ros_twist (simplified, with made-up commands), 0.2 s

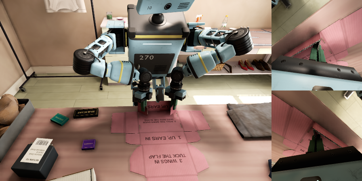R 391 -88 48, 22 2 -98, -74 66 -15, 3. L 387 91 51, 21 0 -98, 70 70 15, 2. Base. Camera 1044 -178 687, -79 5 -61, 5 100 1

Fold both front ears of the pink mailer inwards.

right_twist: {linear: {x: 0.017, y: -0.022, z: 0.003}, angular: {x: 0.16, y: 0.01, z: -0.71}}
right_gripper: {position: 0.000}
left_twist: {linear: {x: 0.018, y: 0.020, z: 0.006}, angular: {x: -0.16, y: 0.01, z: 0.71}}
left_gripper: {position: 0.000}
cmd_vel: {linear: {x: 0.000, y: 0.000}, angular: {z: 0.00}}
